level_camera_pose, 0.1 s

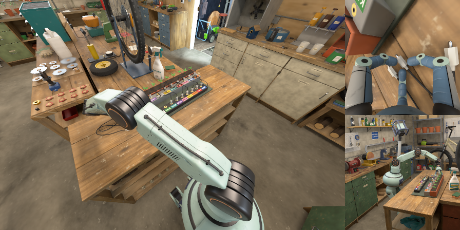R -306 620 504, 36 80 49, -47 61 -64, 24, tips 0 -20 133, 17 10 133, -18 10 133. Base. Camera 1510, 0 78 63, 100 0 0
R424655376536580549453561436024t500500500i500500500m500500500 B500500500

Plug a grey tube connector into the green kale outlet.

R424656376536580549453561436014t500506500i496497500m504498500
